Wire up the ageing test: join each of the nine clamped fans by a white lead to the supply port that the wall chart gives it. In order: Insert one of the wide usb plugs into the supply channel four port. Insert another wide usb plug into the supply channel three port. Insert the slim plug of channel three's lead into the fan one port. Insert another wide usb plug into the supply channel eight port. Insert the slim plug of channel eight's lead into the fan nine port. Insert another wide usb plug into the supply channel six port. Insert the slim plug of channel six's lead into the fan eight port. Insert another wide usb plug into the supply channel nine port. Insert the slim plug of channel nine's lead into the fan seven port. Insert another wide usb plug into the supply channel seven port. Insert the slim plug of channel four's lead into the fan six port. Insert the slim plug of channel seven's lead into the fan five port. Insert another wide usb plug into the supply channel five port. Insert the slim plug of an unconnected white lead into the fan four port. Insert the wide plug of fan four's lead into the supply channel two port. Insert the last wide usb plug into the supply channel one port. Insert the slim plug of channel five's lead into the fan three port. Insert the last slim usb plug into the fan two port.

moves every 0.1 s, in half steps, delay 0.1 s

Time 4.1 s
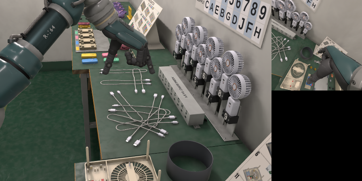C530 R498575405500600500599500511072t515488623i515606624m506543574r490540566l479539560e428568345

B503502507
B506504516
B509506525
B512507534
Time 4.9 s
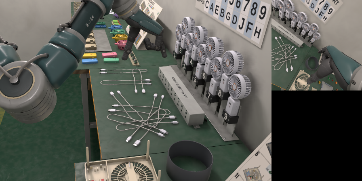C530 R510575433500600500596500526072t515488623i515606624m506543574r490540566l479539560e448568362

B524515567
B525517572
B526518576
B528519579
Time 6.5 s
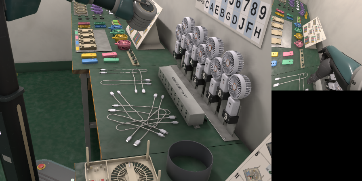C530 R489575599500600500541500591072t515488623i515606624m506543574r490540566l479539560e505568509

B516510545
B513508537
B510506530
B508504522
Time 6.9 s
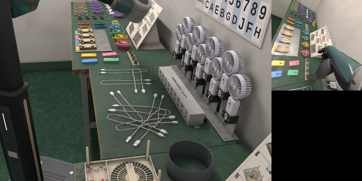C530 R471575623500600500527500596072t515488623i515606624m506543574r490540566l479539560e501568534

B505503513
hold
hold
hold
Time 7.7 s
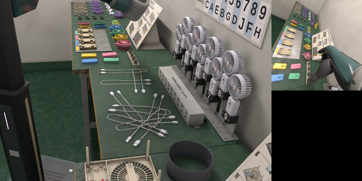C530 R467575628500600500524500597072t515488623i515606624m506543574r490540566l479539560e499568542

hold
R499500494500502500500
R508512481494508501500t500506502i500495502
R517524463486518505500t500511502i500489502
R531542438479530508500t500511501i500489501
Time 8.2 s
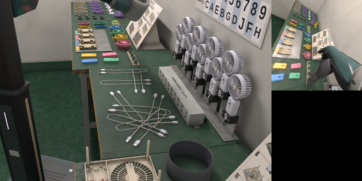C530 R468576626500600499526501596070t515489623i515604624m506543574r490540566l479539560e500568541

R543554421473540512500t500510499i500488496
R548560412471542514500t500508495i500490491
R548562410471542514500t499510490i500488484
R548562410475542514500t501512483i501489486
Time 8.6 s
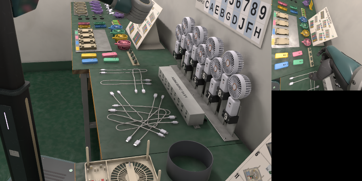C530 R476587610489598482549521584046t515504623i515586621m506543574r490540566l479539560e503567529

R548560410481542512500t501510487i501490492
R546558412489538509500t501511492i501490498
R541554415493534507500t500510498i501489500
R536548425496528504500t501511499
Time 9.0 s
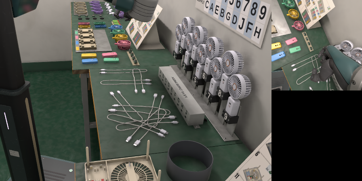C530 R487601591472593475569537562025t516518607i517572608m506543574r490540566l479539560e507558508

R532544434498526502500i501495500e503310470
R529542436500524502500t501505500i501497500e489338489
R536546425502528500500t500501500i500498499e479382488
R544556411502534500500t500503497i501490495m500500498r500501498l500501498
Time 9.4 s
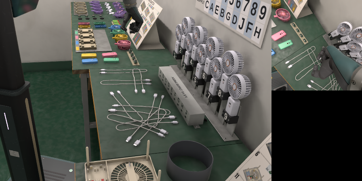C530 R494611576465591479579541546009t517529607i518564608m506543574r490540566l479539560e508523499

R546560404502536498500t500499500i500499500m500500501r500501500l500501499
R546560404502534496500t500502499i500498500m500500501
R544562405505532492500t500501501i499504502r500500501
R542562405505532486500
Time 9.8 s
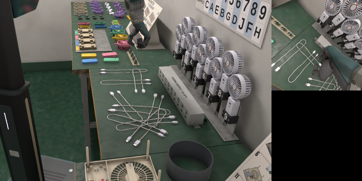C530 R504623557462592490588539526006t517531606i518560607m506543574r490541566l478539559e504510497

R540560405506530480500
R540560405506530476500
R540560405504528474500
R540560405504528472500
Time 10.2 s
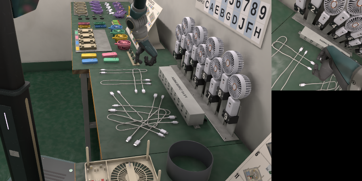C530 R514637537473596502596527506006t517532606i518562608m506543574r490541566l478540559e504512494

R538560411502528472500
R535560417500526472500
R530562432498522478500
R522562448498518482500
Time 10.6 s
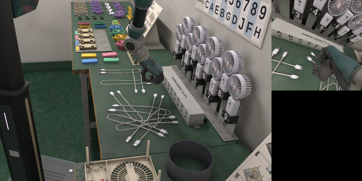C530 R523650518493599508599508487006t517532606i518562608m506543574r490541566l478540559e506523492

R513554469
R503540488498504496500
R498522500
hold
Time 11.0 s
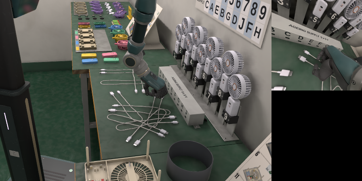C530 R527662511501600507598500479006t517532606i518562608m506543574r490541566l478540559e508535495

R498500500
hold
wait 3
R496498502
hold
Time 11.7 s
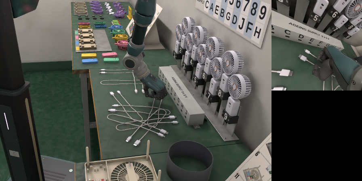C530 R527663511501600507598500479006t517532606i518562608m506543574r490541566l478540559e508536495

hold
R498498500
hold
R498498502
R498500506500504500500
R497502510500506500500
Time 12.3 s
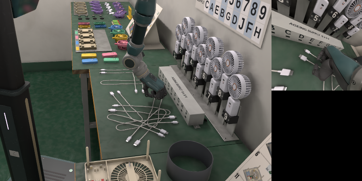C530 R527663511501600507598500479006t517532606i518562608m506543574r490541566l478540559e508536495

R499502512500506500500
R499500512500506500500
R499500510500506500500
R497502510500504500500
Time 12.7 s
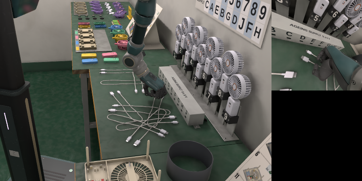C530 R527663514501600507597500474006t517532606i518562608m506543574r490541566l478540559e508537495

R499502510500504498500
R499502512500506498500
R499502512500506500500
R499502510500506500500
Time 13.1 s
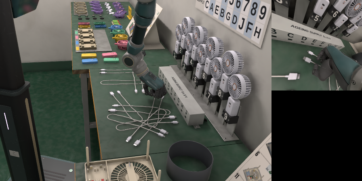C530 R527664516502600507595500470006t517532606i518562608m506543574r490541566l478540559e508538496

R499500510500506500500
R497500510500506500500
R497500510500506500500
R499502510500504498500
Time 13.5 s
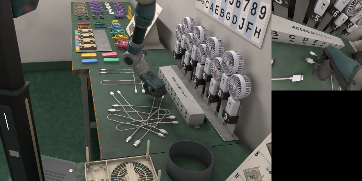C530 R527664518502600507594500466006t517532606i518562608m506543574r490541566l478540559e508540496

R499502510500504498500
R499502508500504500500
R500504502
R500508496
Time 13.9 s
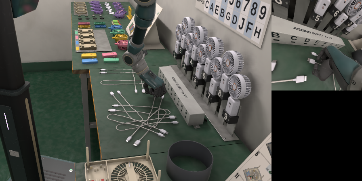C530 R527665520503600507593500463006t517532606i518562608m506543574r490541566l478540559e508541497

R501510494
R501508494
R501506494
R501506494
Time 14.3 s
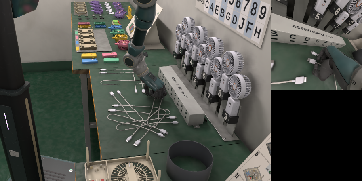C530 R528667519503600507593500463006t517532606i518562608m506543574r490541566l478540559e508543497

R501506494
R501506494
R501506494
R501506494
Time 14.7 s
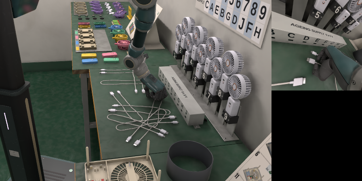C530 R529668518503600507593500463006t517532606i518562607m506543574r490541566l478540559e508543497

R498498500
Ri500501501
hold
Ri500501501
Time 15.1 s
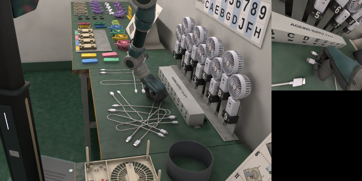C530 R529668518503600506593500463006t518532606i518562607m506543574r490541566l478540559e508543497

hold
hold
R496502500
Rt500503500i500497500
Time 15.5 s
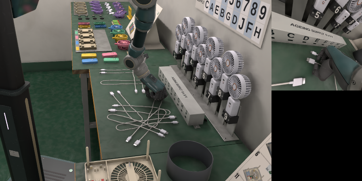C530 R529668518503600507593500463006t518532606i518562608m506543574r490541566l478540559e508543497

Rt500505500i500495500
hold
Ri501495500
Ri501495500
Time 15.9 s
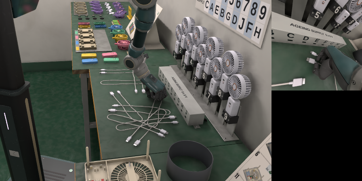C530 R529668518503600507593499463000t518536606i518559608m506543574r490541566l478540559e508543497

R496502502t500501500i501495500
Rt500502500i500495500
Rt500502500i500495499
Rt500503500i500495499
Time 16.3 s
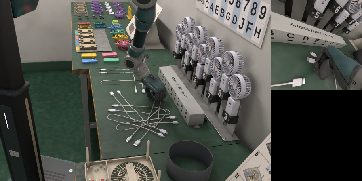C530 R529668518503600506593499463000t518538606i519554608m506543574r490541566l478540559e508543497

Rt501503498i501496498
Rt501504498i501496498m500500499r500500499l501500499
R496496502i501495498m500500498r500500498
R496486502
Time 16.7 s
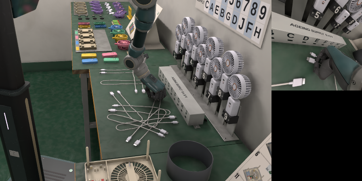C530 R529668518503600506593499463000t518539606i519553608m506543574r490541565l479540559e508543497

R496480502m500500498r500500498l500500499
R498476500t500504498l500500499
R498474498m500500498l500500499
R498474498r500500499l500500499
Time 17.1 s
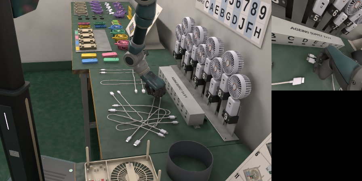C530 R528664518503600507593500463000t518538607i519552608m506543571r490540563l479540557e508540497

R500484500i501495497
R498494500l500500499
hold
hold
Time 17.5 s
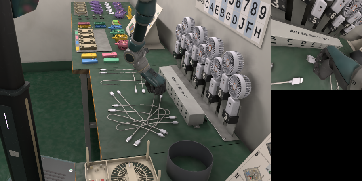C530 R528661518503600507593500463000t518538607i519552608m506543570r490540563l479540556e508537496

R498498504500514498500
R499498510500528498500
R498498518502544498500
R498498522500558498500
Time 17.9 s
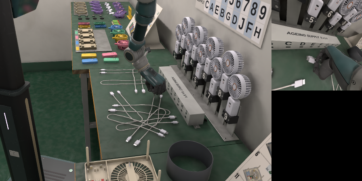C530 R529661519505600506587499451000t518538607i519552608m506543570r490540563l479540556e508538496

R498496524500566496500
R498496524498564496500r500501499
R496498518498548498500
R497500510500532500500
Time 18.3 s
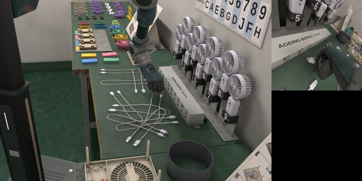C530 R529661524509600503556497417000t518538607i519552608m506543570r490541562l479540556e508544499

R497498508500524500500
R499498508500522498500e498518502
R499500508498520498500e495528494
R500500504498522500500e493532489
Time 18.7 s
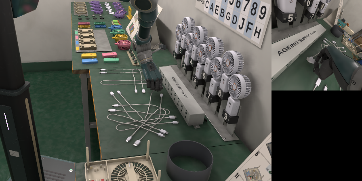C530 R529660526511599501540497408000t518538607i519552608m506543570r490541562l479540556e508547501

R505504512500534498500e487554487
R510510523500548496500e479578488
R513516517498540498500e478576498
R513516513500522500500e485550507
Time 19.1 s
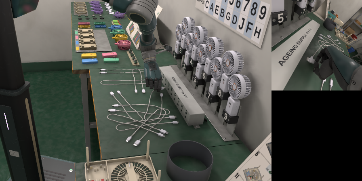C530 R530662529511599498518496402000t518538607i519552608m506543570r490541562l479540556e505559498

R507510509e492526505
R500502502500502498500e498510504
R498498500e500504502
hold
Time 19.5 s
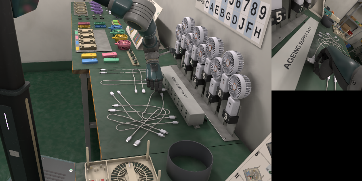C530 R532664530511599496507495400000t518538607i519552608m506543570r490541562l479540556e503565499

hold
R498498502500502502500
R500496504499504506500
R502496504499504506500
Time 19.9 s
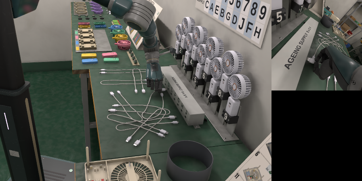C530 R532664531510599496506495400000t518538607i519552608m506543570r490541562l479540556e503565499

R504498502
R504500500
R504498498
R502498500
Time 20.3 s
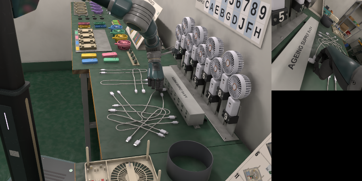C530 R533664531508600495505495400000t518538607i519552608m506543570r490541562l479540556e503567500

R502498500
R502498500
R504498500
R504498502
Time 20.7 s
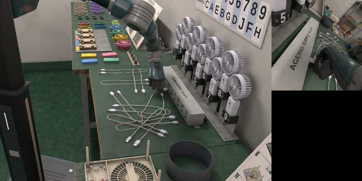C530 R534664531508600495505495400000t517538607i519552608m506543570r490541562l479540556e503567500

R506498502t501505497m500501499
Rt501506497i501494497
Rt501507496i501494496l500500499
R504496500i501493495
